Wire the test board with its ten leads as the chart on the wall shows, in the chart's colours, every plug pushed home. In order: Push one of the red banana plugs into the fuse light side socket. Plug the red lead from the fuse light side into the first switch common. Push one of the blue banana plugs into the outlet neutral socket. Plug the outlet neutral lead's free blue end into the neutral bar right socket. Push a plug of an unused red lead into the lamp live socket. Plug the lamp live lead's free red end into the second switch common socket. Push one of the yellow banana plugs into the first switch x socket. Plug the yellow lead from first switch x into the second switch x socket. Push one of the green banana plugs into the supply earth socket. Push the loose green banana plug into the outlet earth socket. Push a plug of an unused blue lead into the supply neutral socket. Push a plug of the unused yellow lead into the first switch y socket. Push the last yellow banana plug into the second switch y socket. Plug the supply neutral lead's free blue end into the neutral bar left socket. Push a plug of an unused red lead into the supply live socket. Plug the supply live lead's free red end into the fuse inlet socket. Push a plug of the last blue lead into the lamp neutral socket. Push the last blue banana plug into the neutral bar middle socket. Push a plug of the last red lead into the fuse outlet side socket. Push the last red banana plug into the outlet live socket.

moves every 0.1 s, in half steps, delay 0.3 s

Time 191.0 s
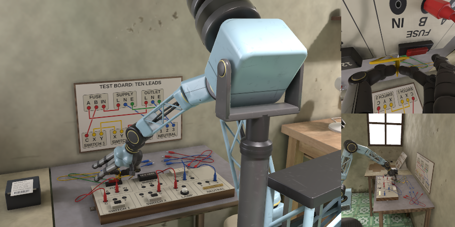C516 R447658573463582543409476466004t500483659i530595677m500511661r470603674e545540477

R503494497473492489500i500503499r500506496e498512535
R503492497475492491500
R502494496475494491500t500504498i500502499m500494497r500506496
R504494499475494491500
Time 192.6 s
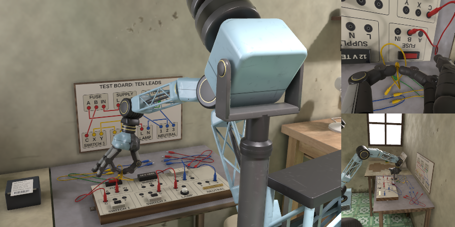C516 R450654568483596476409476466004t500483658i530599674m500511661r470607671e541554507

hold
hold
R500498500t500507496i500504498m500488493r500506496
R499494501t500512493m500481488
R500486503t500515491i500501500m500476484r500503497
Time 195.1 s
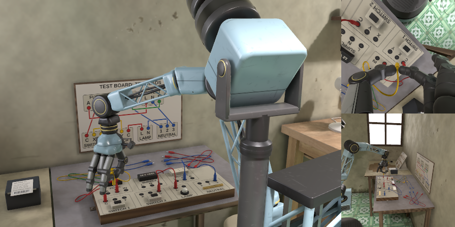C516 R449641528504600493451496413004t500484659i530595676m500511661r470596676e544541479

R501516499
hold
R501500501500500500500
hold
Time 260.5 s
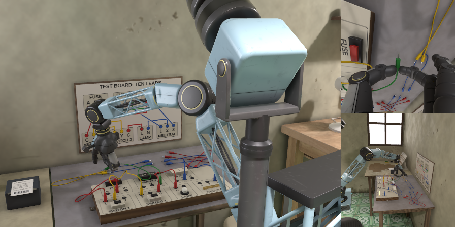C516 R436654582509597523438488577004t500484658i530595676m500511660r470604673e526561509

R493500481520444489500
R495498483520444492500
R492500480521444493500e531472468
R493498481523444495500e536470468
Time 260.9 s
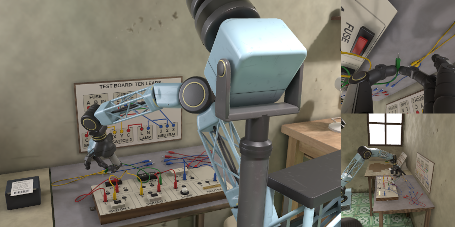C516 R435654579507592539410489542004t500484658i530595676m500511660r470604673e528555502

R493498481523444498500
R493498481523446501500
R492500480521446502500
R493502479518452505500
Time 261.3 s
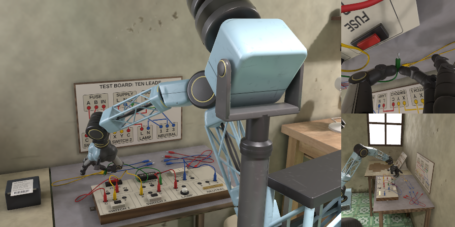C516 R433654576495586551401489508004t500484658i530595676m500511660r470604673e532551497

R493506481513464505500
R497506489507478504500
hold
hold
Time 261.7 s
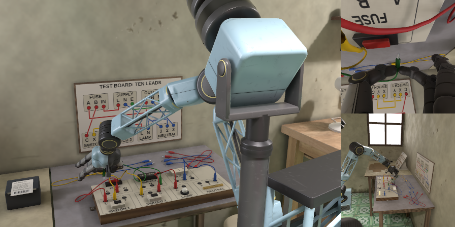C516 R431654572475578557405490472004t500484658i530595676m500511660r470604673e539546490

R500500500
hold
Rt500508496m500487492
R502506496t500506497m500489493
R503512492503500500500t500505497m500490494
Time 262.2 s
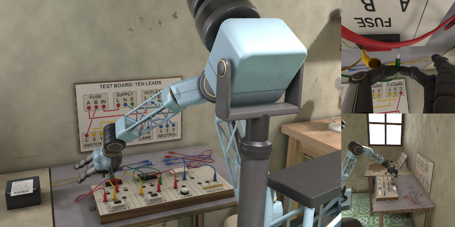C516 R430654572470576557407489465004t500484658i530595676m500511660r470604673e541544488

R504514490t500504498m500491495
R504512490m500492495
R506510489m500493496
R506508486t500503498
R505500487490500496500
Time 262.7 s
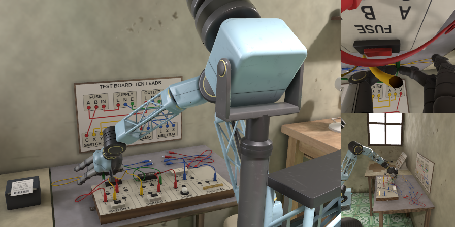C516 R431656570470576558407490465004t500484658i530595676m500511660r470604673e540544487

R504492493478498491500i500501500m500494496r500504497
R504490496471496489500i500501499
R503490497468496489500t500503499i500502499r500505497
R502490496469496488500r500506496
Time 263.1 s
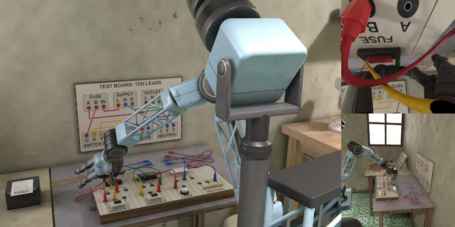C516 R432658568471577557407490465004t500484658i530595676m500511660r470604673e541544486

R502490496469496488500i500502499m500494497
R503492497468498489500t500504498i500502499r500504497
R503492497466498488500
R503494497466496488500
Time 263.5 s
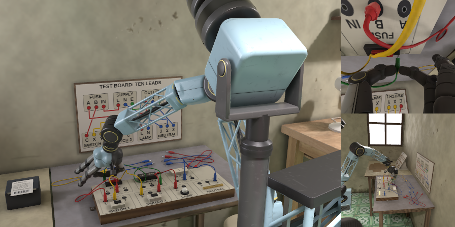C516 R432656566476589539407490465005t500483659i530596676m500511660r470606672e545547495

R503494494469496488500e497540564
R504496496469496488500
R503496497469498488500
R502496496469498488500i500502499r500505496
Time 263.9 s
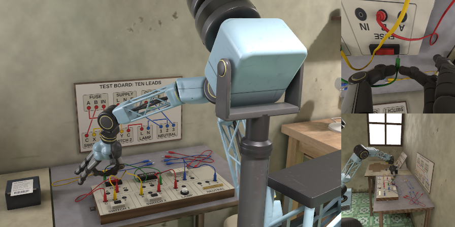C516 R433654565483597516407489465005t500483659i530598675m500511660r470605672e545555509

R503498494469496488500
R503500494468496486500
R503500494469496488500
R500500497479498492500
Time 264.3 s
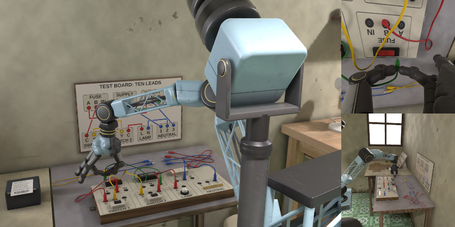C516 R434653563489599498407489465005t500483659i530598675m500511660r470605672e544561517

R500500497492500497500
hold
hold
R501500501
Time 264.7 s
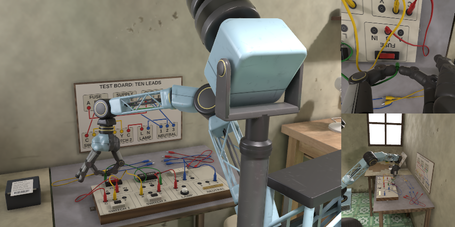C516 R434653562497598478407489465005t500483659i530600674m500511660r470604673e539569526

Rt500507496i500503498m500489495r500508494
Rt500512493m500482489
R499496501t500516490i500499500m500477485r500506496
R500490503i500496502r500504497
